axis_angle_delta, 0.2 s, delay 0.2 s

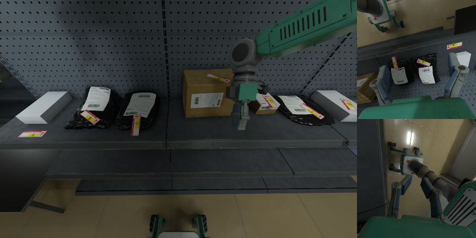R 399 -201 152, -53 0 -85, -85 1 53, 23. L 362 432 333, 0 0 -100, 0 100 0, 116. Base. Head 0 45. Camera 124 1 459, 70 0 -71, 0 -100 0

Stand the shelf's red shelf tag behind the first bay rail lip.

right position: 0.1 0.1 0.0; rotation: 0.97 0.17 -0.15 0.1
left position: 0.1 0.1 -0.1
base: 0.1 8.5 -0.1
